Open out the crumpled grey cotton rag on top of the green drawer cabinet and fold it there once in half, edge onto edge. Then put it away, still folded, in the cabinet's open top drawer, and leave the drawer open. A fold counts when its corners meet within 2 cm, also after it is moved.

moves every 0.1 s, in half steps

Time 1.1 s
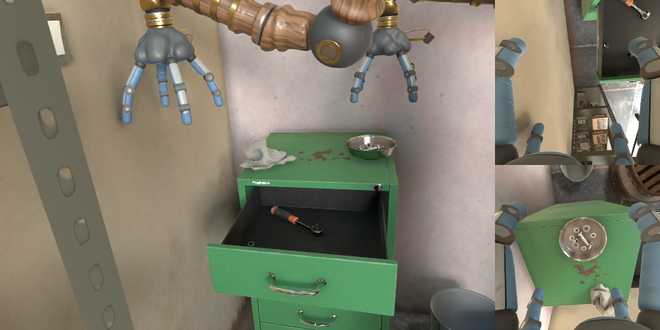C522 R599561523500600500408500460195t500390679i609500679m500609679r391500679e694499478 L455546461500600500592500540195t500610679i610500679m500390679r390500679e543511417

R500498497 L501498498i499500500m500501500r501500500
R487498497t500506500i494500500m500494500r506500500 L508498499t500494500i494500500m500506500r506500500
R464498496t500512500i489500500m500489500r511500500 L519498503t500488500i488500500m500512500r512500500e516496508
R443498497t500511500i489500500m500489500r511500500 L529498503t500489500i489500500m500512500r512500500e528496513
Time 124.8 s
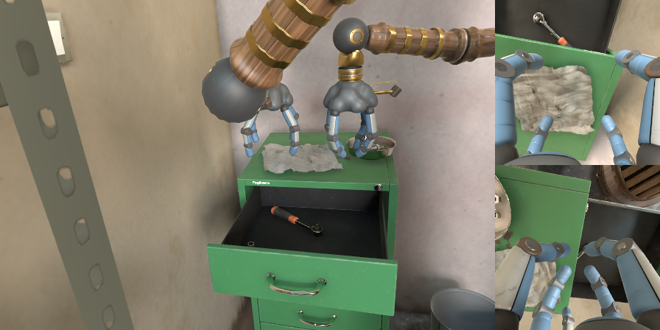C522 R563587479500600500421500438039t500471678i530500678m500530679r470500679e666528482 L512587504500600500423500437145t500586679i579500679m500421679r422500679e495528401

R512498533500488500500 L452494455498492499500t500491500i489500500m500512500r512500500
R509498526500492500500 L464496465498494499500t500491500i488500500m500512500r512500500
R507498516500496500500 L476498475499496502500t500491500i488500500m500512500r512500500
L492498488499498502500t500491500i488500500m500512500r512500500
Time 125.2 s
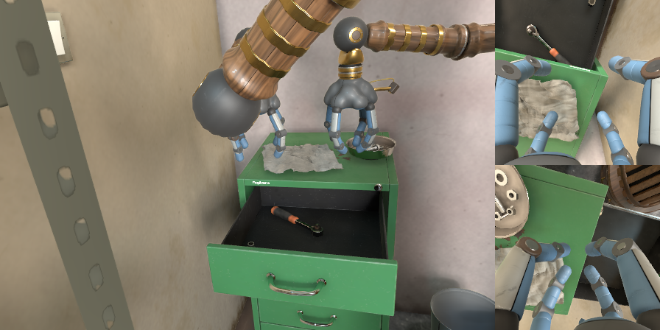C522 R564586485501600500426500433039t500471678i530500678m500530679r470500679e668525485 L503587496500600500426500433119t500575679i565500679m500436679r436500679e492531392

Lt500490500i488500500m500512500r512500500
Lt500488500i487500500m500512500r512500500
Lt500488500i487500500m500512500r512500500
Lt500488500i487500500m500512500r512500500
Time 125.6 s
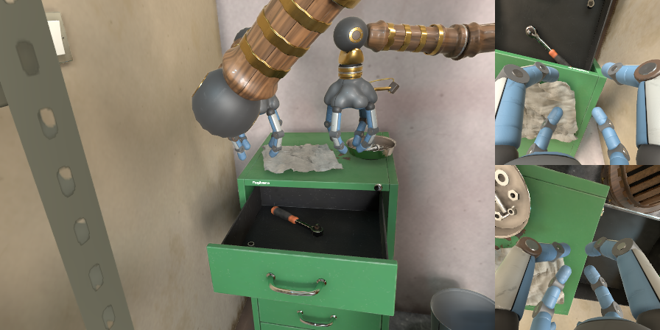C522 R564586485501600500426500433039t500471678i530500678m500530679r470500679e668525485 L503587496500600500426500433091t500561679i550500679m500450679r450500679e492530392

Lt500487500i487500500m500513500r512500500
Lt500487500i487500500m500513500r512500500
Lt500487500i487500500m500513500r512500500
Lt500487500i494500500m500506500r506500500
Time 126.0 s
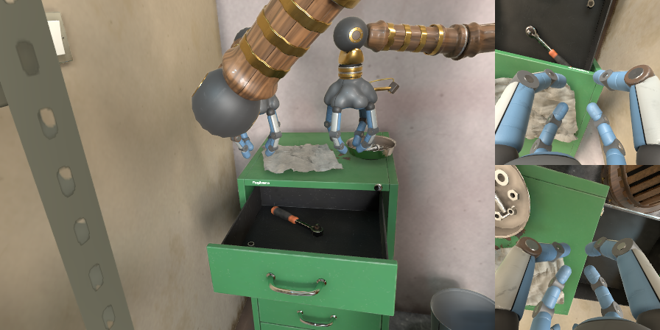C522 R564586485501600500426500433039t500471678i530500678m500530679r470500679e668525485 L503587496500600500426500433060t500545679i535500680m500465679r464500679e492530393

Lt500487499i494500499m500505499r506500499
Lt500496499m500503499r503500499
Lt500489495i479500491m500521491r521500491
Lt500498500i499500500m500501500r501500500
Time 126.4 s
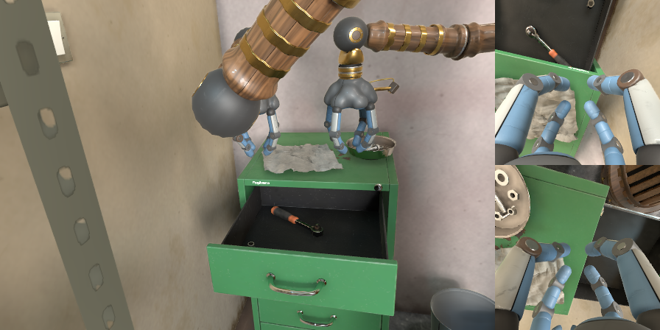C522 R564586485501600500426500433039t500471678i530500678m500530679r470500679e668525485 L503587496500600500426500433045t500535678i530500679m500470679r470500678e492530393

Lt500498501
Lt500501503
R497504510 L509504505t500498499i497500499m500503499r504500499
R487514528 L521514515500502500500t500488494i481500491m500519491r519500491
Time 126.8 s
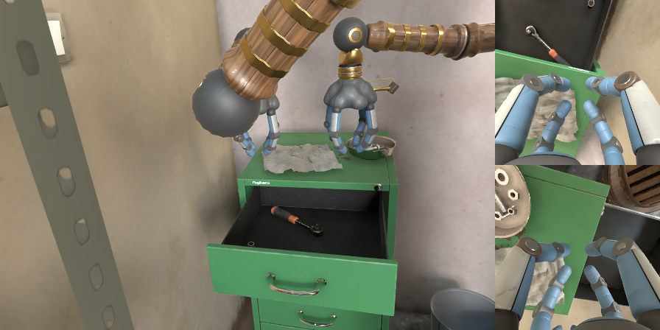C522 R564587486500600500426500433039t500471678i530500678m500530679r470500679e668525485 L503587496500600500426500433039t500531679i528500678m500472678r472500678e492530393

R477524546502502501500 L532524527500504500500t500499501i502500501m500498501r498500501
R470532558502506501500 L537530534500506500500t500502502
R474534554e468488507 L537530531502506501500i512500505m500488505
R481530539502504501500e478492505 L527528520502504501500
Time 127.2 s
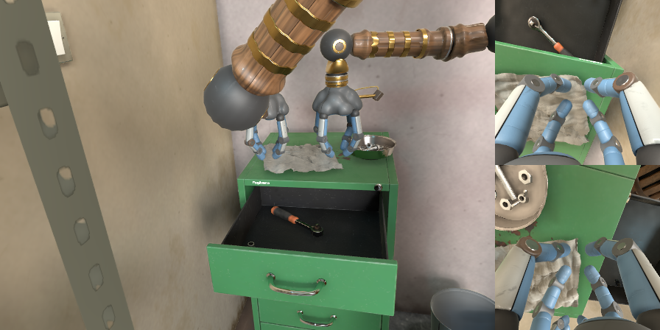C522 R558594497501600499424500435039t500471678i530500678m500530679r470500679e661523486 L510594503500600499423500436037t500529678i528500679m500472679r472500678e496530400

R488526524e484498500 L518526513
R494526513 L512526507
R496528507 L509528502
R500532503 L504532498
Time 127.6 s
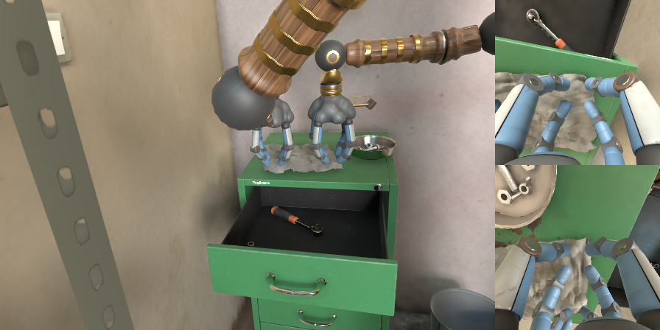C522 R555601501501600500423500436039t500471678i530500678m500530679r470500679e658523485 L513601505500600499423500436039t500530679i529500679m500470679r470500679e499531402

R500532500 L503530500e505498507
R501528498 L501526498
R504518498 L500518497
R503508497 L503508497
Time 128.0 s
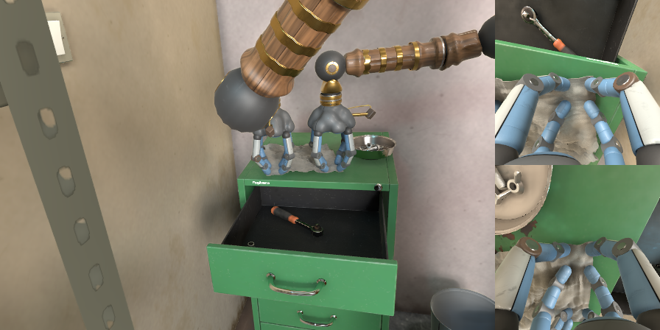C522 R555607501500600500423500436039t500471678i530500678m500529678r471500679e658525484 L513607505500600500423500436039t500530678i529500679m500471679r470500679e500532402

hold
Ri500500501
Rt500499501
R501502498t500504501i496500501m500496501r505500501 Lt500496500i496500500m500505500r505500500
R498502499i496500500r505500500 L504502498
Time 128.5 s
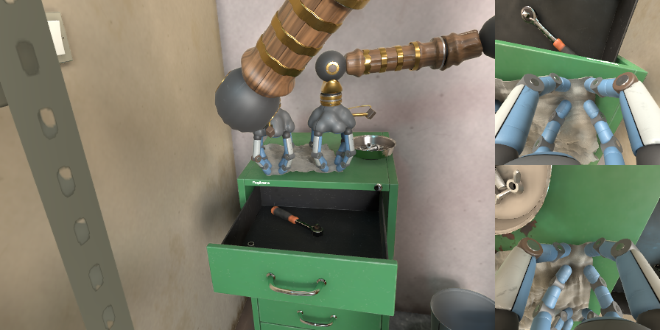C522 R555606501500600500423500436035t500473679i528500679m500528679r473500679e658525484 L513607505500600500423500436035t500528678i527500679m500473679r473500679e500532402

R496502499t500505500i495500500m500496500r505500500 L507502498t500496500i496500500m500505500
Rt500506500i495500500m500495500r506500500 L507502498t500496500i496500500m500505500r505500500
R497502500t500505500i495500500m500495500r505500500 L507502498t500496500i496500500m500505500r504500500
R496502499t500505500i495500500r505500500 L510502498t500496500m500505500r504500500
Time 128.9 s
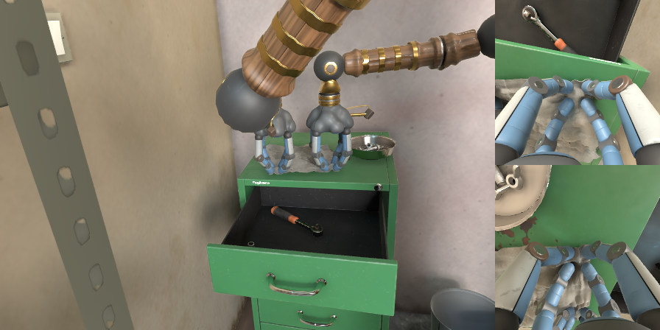C522 R554607502500600500423500436022t500480679i522500679m500521679r480500679e657525484 L514607505500600500423500436024t500522678i522500678m500479679r478500678e500532402

R496502499t500505500i495500500m500495500r505500500 L510502498t500496500i496500500m500505500r504500500
R497502497t500505500i496500500m500496500r505500500 L508502496t500496501i496500501m500504501r504500501
R497502497t500505500i496500500m500496500r505500500 L508502496t500496501m500504501r504500501
R496502499t500505500i495500500m500496500r505500500 L508502496t500496500i496500500m500505500r504500500
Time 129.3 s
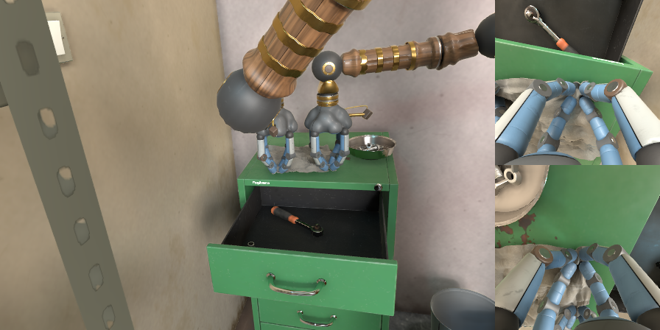C522 R553607502500600500423500436011t500486679i517500679m501517679r485499679e655525484 L516606505500600500423500436013t500517679i518500679m499484679r483500679e501532402

Rt500505500m499496500r505501500 Lt500495500i495500500m501506500r505500500
Rt500505500i495500500m499495500r505500500 L505504497t500495500i495500500m501506500r505500500
Rt500506499i494500499m499495500r502500499 Lt500495500i495500500m501506500r505500500
Rt500501499i493500499m500494500 Lt500494499i494500499m500502499r502499499
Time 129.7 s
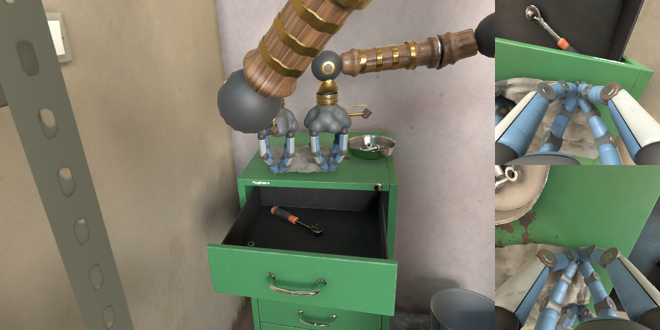C522 R552606502500600501423500436007t500488681i515500680m500514680r486501680e655524484 L516606505500600500423500436006t500514680i514500680m500488680r485501680e501532402

Ri498500498m500493499 Lt500498499i493500499
Rt500504498i496500498m500497498r504499498 L503506497i493500498
R501506498t500511495i487500493m500489493r513500494 Lt500497498i497500498m501505498r504499498
Rt500517491i478500488m500481488r521500488 Lt500490495i489500493m501514493r513500493
Rt500520488i473499483m500475483r527499483 Lt500485492i481499488m501522487r522499488
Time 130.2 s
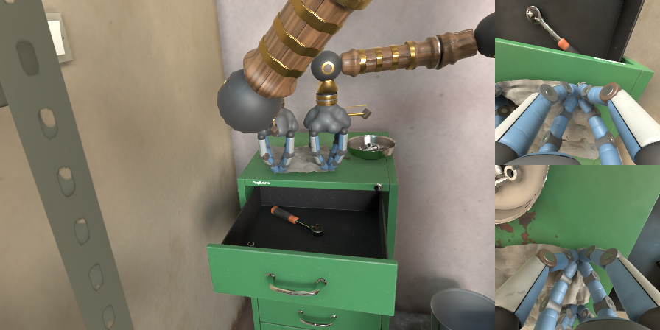C522 R552606502500600500423500436004t500488680i514501680m500512680r486501680e655524484 L516606505500600500423500436005t500512679i511501679m499488680r485501680e501532402

Rr526499483 Lt500481489i475499483m501527482r527499483
Li476499484
R501502498 L503502497
R501488498i474499483 L503488497m501526483
R503472497 L503470497
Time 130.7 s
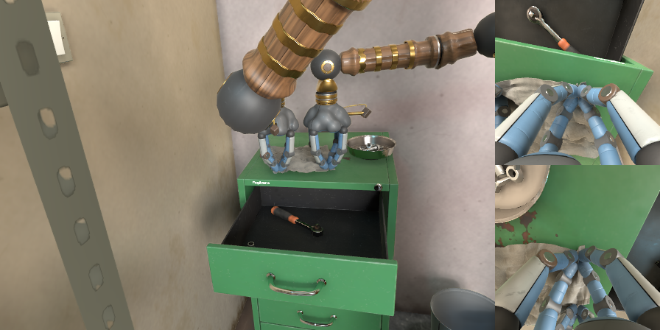C522 R552605502500600500423500436004t500489680i514501680m500512680r487501680e655524484 L516605505500600500423500436003t500511679i510501679m499488680r486500679e501533402

R503462497 L501462498
R503464497 L503464497
R501478498499500502500 L503478497
hold
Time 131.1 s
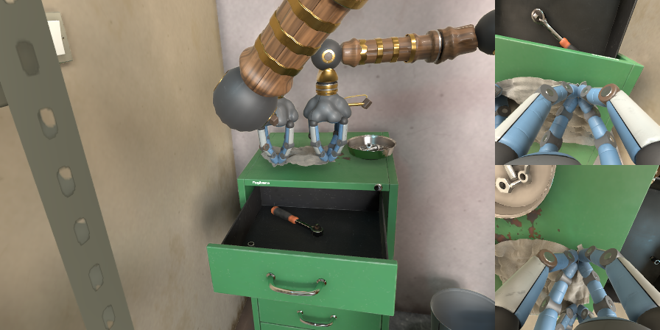C522 R552599502499600500423500436004t500489680i514501680m500512680r487501680e656523485 L516599505500600500423500436003t500511679i510501679m499488680r486500679e499531402

hold
hold
hold
R500478487500504500500 L501476493500504500500
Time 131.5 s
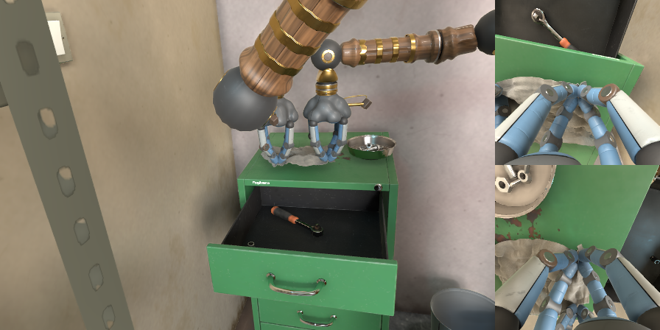C522 R552599502499600500423499436004t500489680i514501680m500512680r487501680e656523485 L516599505500600500423500436003t500511679i510501679m499488680r486500679e499531402

R498456477500508500500e495488509 L499454489500508500500
R496442473501510498500 L497442485500510500500
R495438472501512498500 L498440483500512500500
R494438469500512500500 L497438485500512500500e478476505
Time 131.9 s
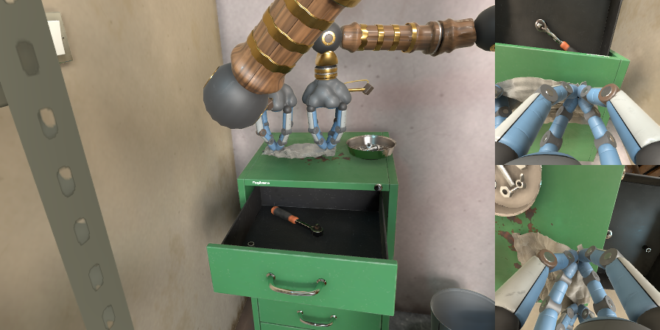C522 R551587497500600501418500442004t500489680i514501680m500512680r487501680e655521487 L515587502500600500418500442003t500511679i510501679m499488680r486500679e496529400

R494440469500510500500 L497438485498512499500e476474506
R494440469498510499500 L497438482498512499500e479478503
R495442465498512499500 L497442479500510500500e469470500
R492442460e480478512 L493442471500508500500e451452493
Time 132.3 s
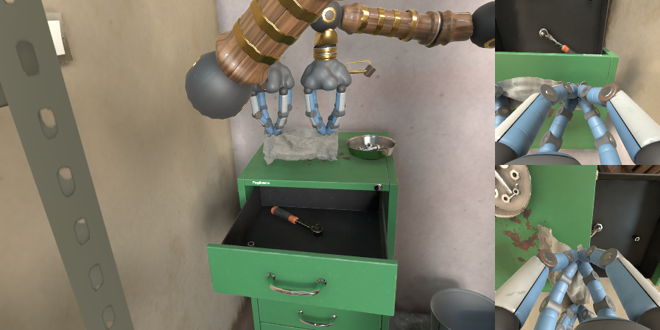C522 R549574490500600500414500450004t500489680i514501680m500512680r487501680e653518488 L514574499500600501414500450003t500511679i510501679m499488680r486500679e489524399

R490446455500502500500e480454527 L492444462e442444488
R490450453e479438535 L490448455e440440481
R490454453e477444528 L490452453e441436477
R488456451e472444524 L488454451e442432475
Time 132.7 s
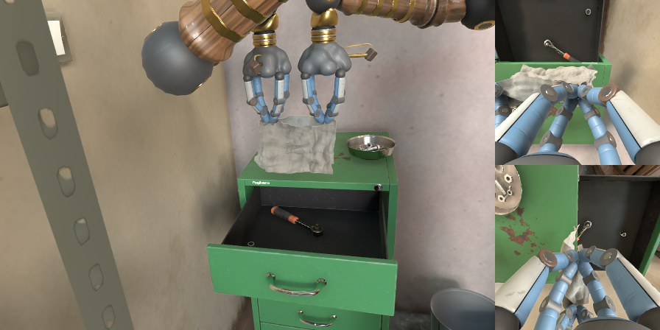C522 R546562478500600501413500450004t500489680i514501680m500512680r487501680e649508494 L511561488500600501413500451003t500511679i510501679m499488680r486500679e476512393

R490458453e472452518 L490458453e447430476
R494466464e477470509 L492466462e457436483
R496476473e484474507 L495476475e471448491
R500488487e491480505 L499486489e486470498
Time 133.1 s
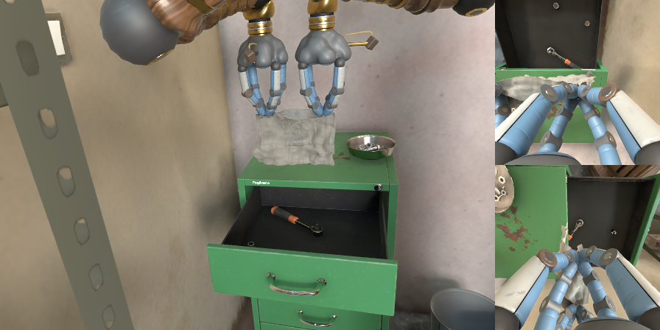C522 R544556471500600501413500450004t500489680i514501680m500512680r487501680e644499497 L509555481500600501413500451003t500511679i510501679m499488680r486500679e466498387

hold
L504500498498500499500
hold
hold
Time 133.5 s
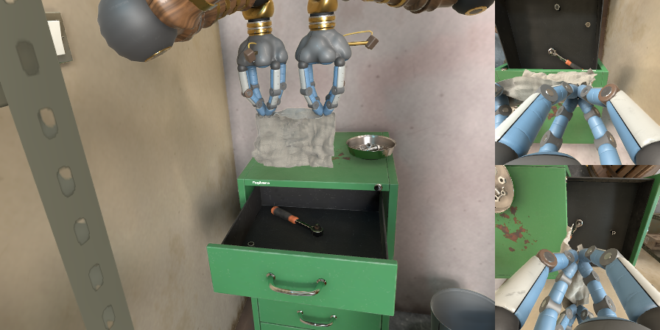C522 R544555471500600500413500450004t500489680i514501680m500512680r487501680e644498497 L509555481500600500413500451003t500511679i510501679m499488680r486500679e465497387

hold
R504498498500502500500
R503498500 L503498500
R503498500500500500500
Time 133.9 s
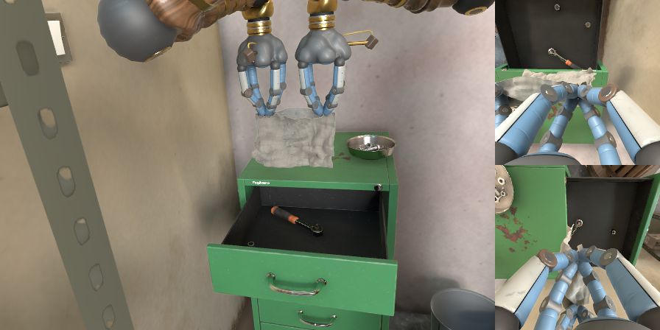C522 R544555471500600500413500451004t500489680i514501680m500512680r487501680e644498497 L509555481501600500413500451003t500511679i510501679m499488680r486500679e465497387

hold
hold
hold
hold
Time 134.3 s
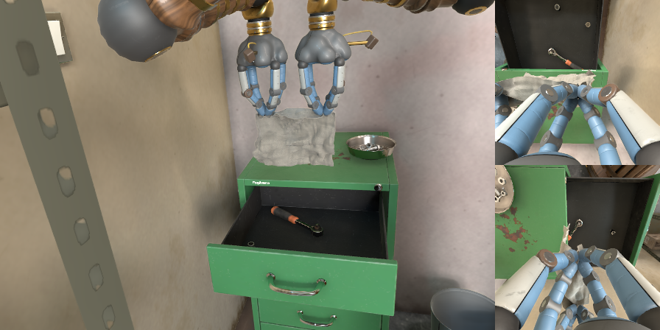C522 R544555471500600500413500451004t500489680i514501680m500512680r487501680e644498497 L509555481501600500413500451003t500511679i510501679m499488680r486500679e465497387

hold
hold
hold
hold
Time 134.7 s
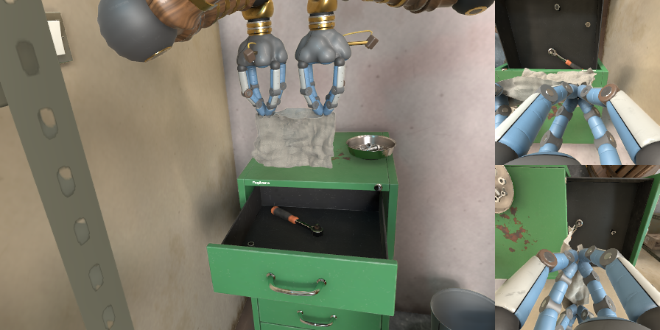C522 R544555471500600500413500451004t500489680i514501680m500512680r487501680e644498497 L509555481501600500413500451003t500511679i510501679m499488680r486500679e465497387

hold
hold
hold
hold
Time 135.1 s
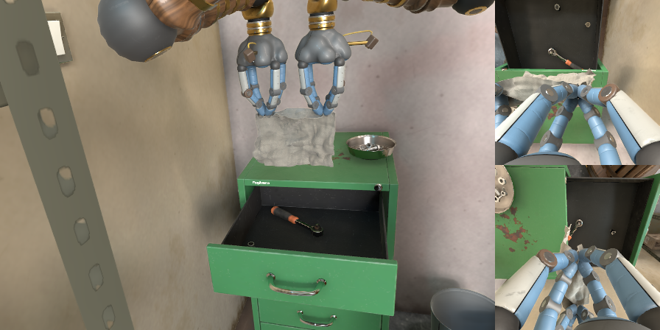C522 R544555471500600500413500451004t500489680i514501680m500512680r487501680e644498497 L509555481501600500413500451003t500511679i510501679m499488680r486500679e465497387

hold
hold
hold
R499520492 L501520493
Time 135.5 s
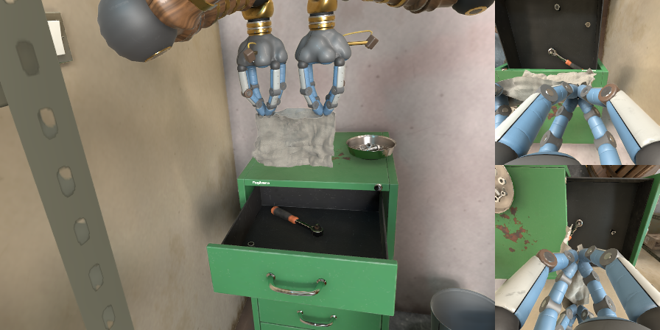C522 R544556471500600500413500451004t500489680i514501680m500512680r487501680e644498497 L509556481501600500413500451003t500511679i510501679m499488680r486500679e465497387

R497544485 L497542485
R496554483 L494554482502500501500
R496556486 L494556485
R499558494e499522489 L499560494
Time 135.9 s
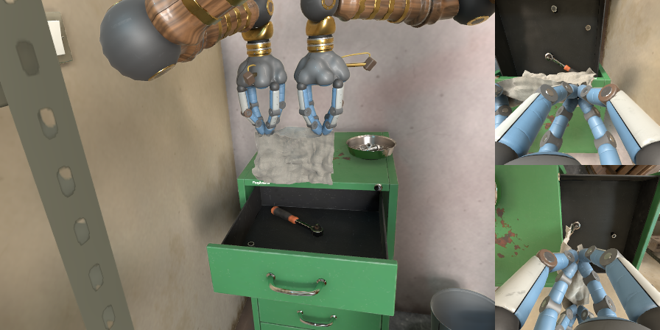C522 R543569468500600500413501451004t500489680i514501680m500512680r487501680e643504494 L508568478500600500413500451003t500511679i510501679m499488680r486500679e466503382

R502558507e505520491 L502558507
R509548526e514514496 L508548528
R514536543 L511534543
R516524552 L516522552
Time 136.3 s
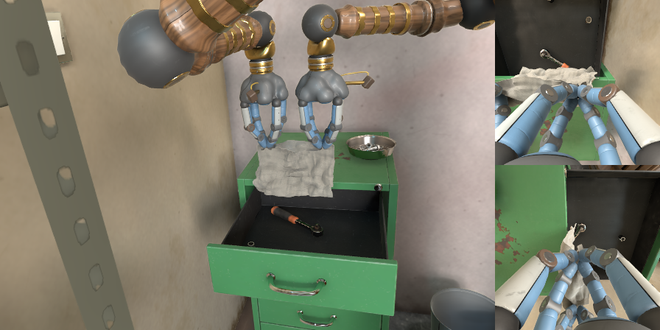C522 R544578473500600500413500451004t500489680i514501680m500512680r487501680e646507493 L509578483500600500413500451003t500511679i510501679m499488680r486500679e470507387

R518514557 L518514557e523494560
R518510557 L518510557e524490562
R518510559500500500500 L518510557502500501500
R517512558 L518512557
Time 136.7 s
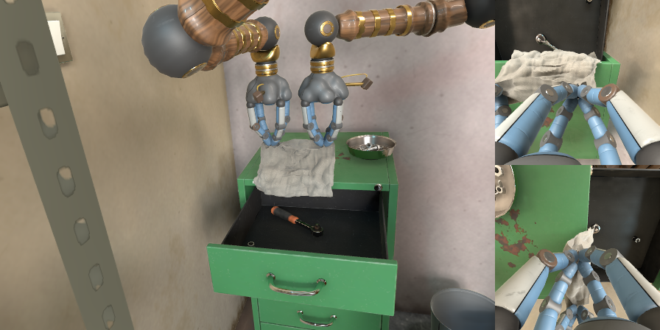C522 R547582488501600500413500451004t500489680i514501680m500512680r487501680e651507495 L513582498500600499413500451003t500511679i510501679m499488680r486500679e475506399

R518512557 L517512558
R519514558 L517512558
R518514559 L518514557
R518516557e508492506 L518514557
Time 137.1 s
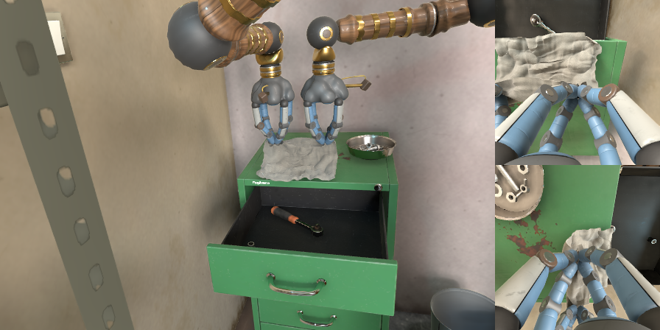C522 R551585502501600499413500451004t500489680i514501680m500512680r487501680e654506496 L516586511500600499413500451003t500511679i510501679m499488680r486500679e483505411

R518516557 L518514557
R518514557 L518514557
R518514554 L518514554
R514512543 L517512543e540488546
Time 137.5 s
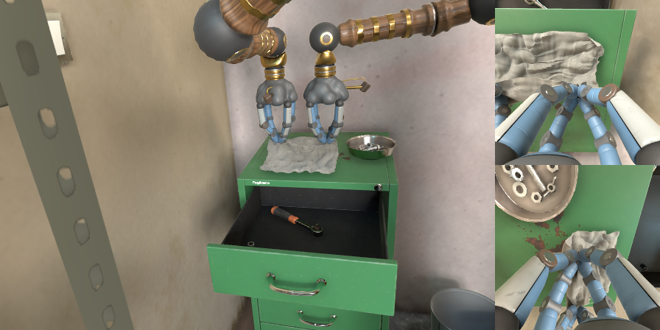C522 R554589514500600499413500451004t500489680i514501680m500512680r487501680e656505497 L519589524500600499413500451003t500511679i510501679m499488680r486500679e492504423

R513508529 L511508530
R507502514 L504502514
hold
L500496497
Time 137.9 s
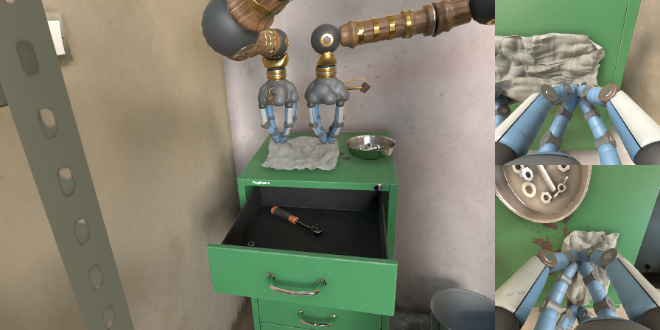C522 R555590517500600500413500451004t500489680i514501680m500512680r487501680e657505497 L520590527500600500413500451003t500511679i510501679m499488680r486500679e496502427

hold
hold
hold
R497504482500502500500 L496504483500502500500
R490510463500504500500 L491510467500504500500
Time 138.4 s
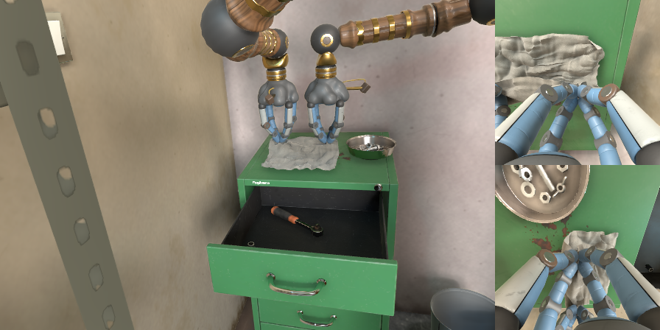C522 R555590517500600500413500451004t500489680i514501680m500512680r487501680e657506497 L520590527500600500413500451003t500511679i510501679m499488680r486500679e495503425

R485514456502504501500 L488514461500504500500
R485518459502504501500 L488518461500504500500
R488524461e482512490 L488524464
R490528465e482510490 L488528467
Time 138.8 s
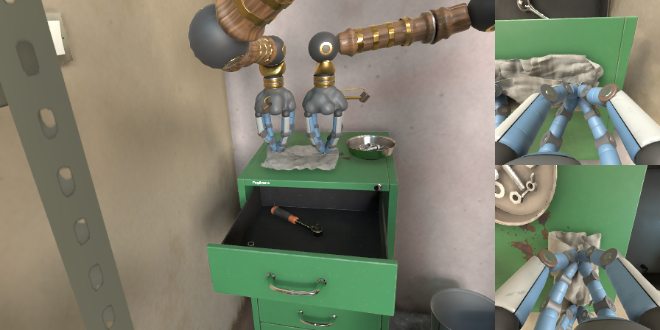C522 R551595507500600500411500454004t500489680i514501680m500512680r487501680e654509494 L517595518500600500411500454003t500511679i510501679m499488680r486500679e490507418

R492524472 L492526472
R495518478 L497520479
R497508487 L497508487
R501502496
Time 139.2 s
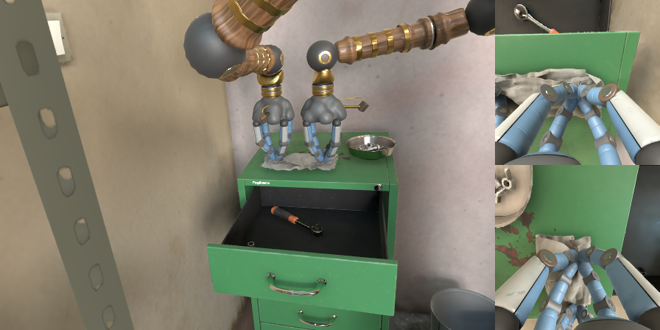C522 R550600502500600500411500454004t500489680i514501680m500512680r487501680e653511493 L515600514500600500411500454003t500511679i510501679m499488680r486500679e488510414

hold
hold
R503512497 L503512500
R501526496499502502500 L501526498500502500500
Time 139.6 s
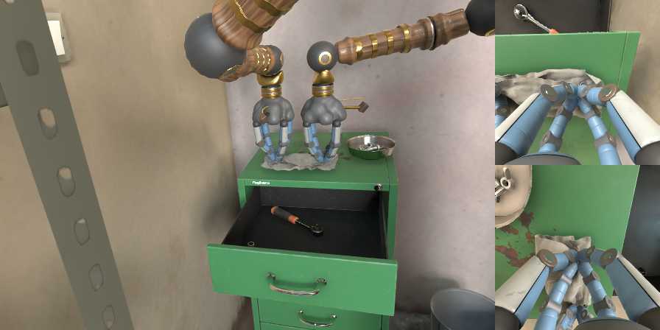C522 R550601502500600500411500454004t500489680i514501680m500512680r487501680e653512492 L515601514500600500411500454003t500511679i510501679m499488680r486500679e489510414

R499530494 L503530497500504500500
R501522496500502500500 L503524497
R503512497 L503512497
hold
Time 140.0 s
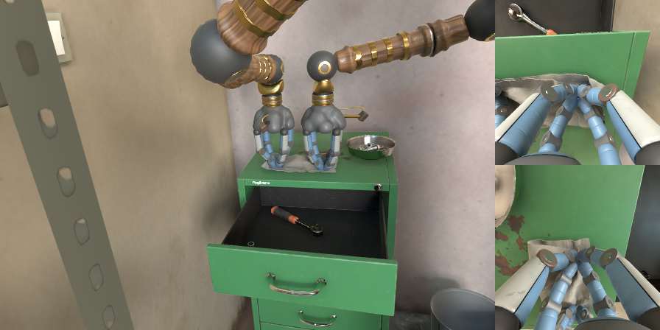C522 R549606502500600499411500455003t500489680i514501680m500512680r487501680e652514490 L515606514500600500410500456003t500511679i510501679m499488680r486500679e491512414

hold
L501500498
Lt500483490i477499485r525500484
R504500498t500510493i484499489m500486489r515499489 L500500500t500492493i487499490m501515489r515500489
R507500498t500492497i504499496m500505496r496499496 L497500500t500509498i507499497m501495496r497500496e502492510
R508500496t500482499i517499499m500518499r483499499 L497500500t500517501i520499500m501481499r484500499
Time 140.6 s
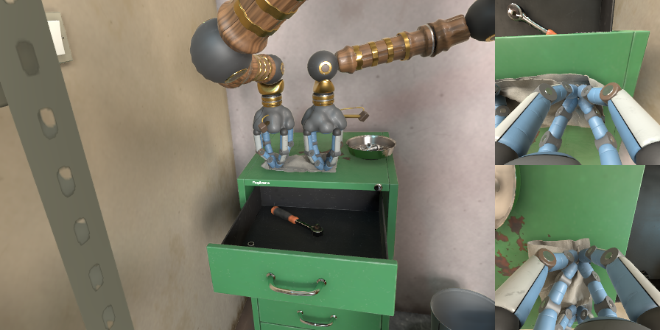C522 R550606502500600500411500455005t500488678i514501678m500513678r486501678e652515490 L515606514500600500410500456005t500512678i511501677m500487678r485500678e491512415

R507500495t500478501i519499501m500521501r480499501 L497498500t500522502i523499502m500479501r481500501
R505498497t500484501 L497496500t500515501i519499503m500482502
R507498498i507500501m500508501r493500501 L496498499t500510500i508500501m500492501r492500501
R508498496t500496501i503500501m500502501 Lt500505500r498500501
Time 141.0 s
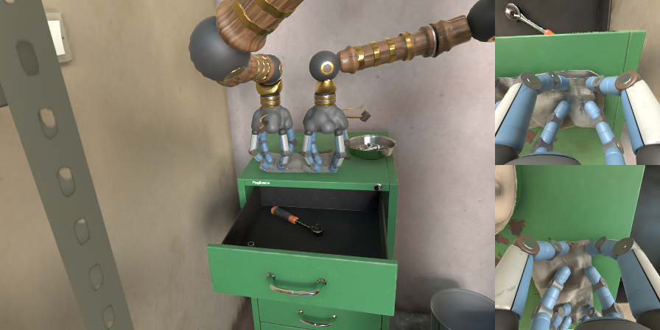C522 R551606501500600500411500455045t500467678i532500679m500532678r468500679e653515491 L514606514500600500410500456045t500533678i532500679m500467678r468500678e490511415

R507500495t500500501i502500500 L498498499t500501500
R505500497t500502500i497500499m500497499r503500499 L497498500t500497499i497500499m500503499r503500499
R507498498t500506498i491500497m500492497r508500497 L496498502t500492497i491500496m500509496r509500496
R508500496t500507497i488500496m500489496r511500496 L497498500t500488496i484500493m500516493r515500493
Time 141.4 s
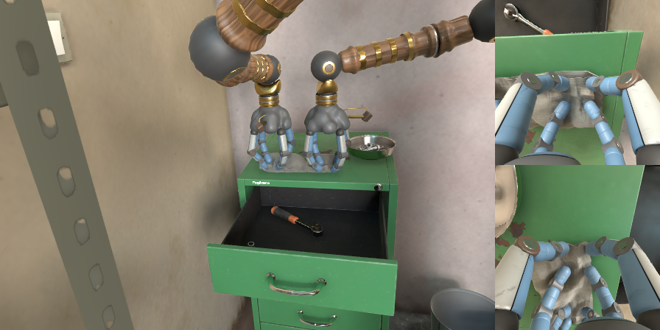C522 R552606501500600500411500455041t500469678i530500678m500530678r470500678e654515491 L513606515500600500410500456041t500531677i529500677m500470677r471500677e490511415

Rt500504498i492500497m500494497r507500497 L498498499r513500494
R504498498t500501500i498500500m500499500r502500500 Lt500495498i493500497m500507497r507500497
Rt500499501i502500501m500503501r498500501 L501498498t500500501i501500502m500499502r499500502
Rt500498501i504500502m500504502r496500502 Lt500503502i505500503m500495503r495500503
